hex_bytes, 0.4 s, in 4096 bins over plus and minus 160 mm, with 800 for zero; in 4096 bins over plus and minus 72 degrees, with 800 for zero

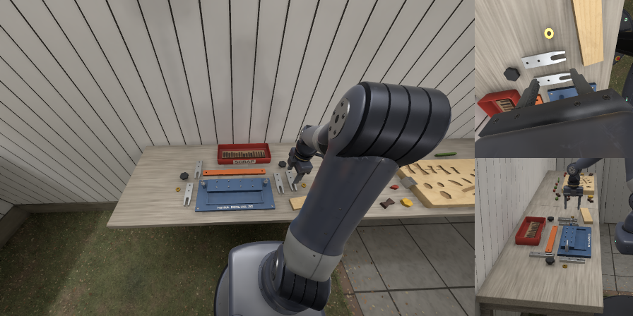R 249 577 416, -2 100 1, 13 1 -99, 65. Base. Camera 673, 0 75 66, 100 0 0

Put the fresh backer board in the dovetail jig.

96BBEB9217FD8297C465F800800800
